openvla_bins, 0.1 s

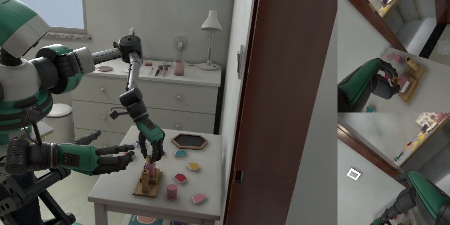R -143 74 821, 59 -24 78, 80 32 -51, 96, tips 15 -12 123, 21 106 124, 4 106 125, -13 107 122, -28 104 102. L -67 159 1139, -5 91 42, -79 -29 54, 19, tips 15 -29 124, 23 -63 125, 6 -63 125, -9 -41 58, -22 -41 52. Camera 708, 4 -91 -41

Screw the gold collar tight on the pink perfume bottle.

128 128 128 128 128 128 255 128 128 128 128 128 128 128 128 128 128 128 128 128 128 128 128 128 128 127 155 140 12 128 128 128 128 128 128 128 128 128 128 128 128 128 128 128
